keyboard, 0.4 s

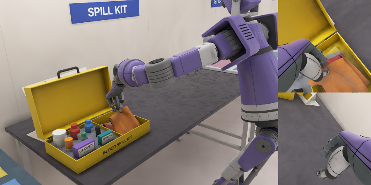R 321 477 1633, 0 100 1, -99 0 12, 36, tips 15 21 125, 24 72 126, 6 72 125, -10 40 66. L -117 532 1193, 18 97 -16, 72 -24 -65, 0, tips 16 -42 122, 23 -56 124, 6 -57 124, -10 -43 56. Base. Camera 649, -1 35 94, 100 4 0

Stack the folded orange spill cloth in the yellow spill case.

L> a17 f20 w16 k2 l3
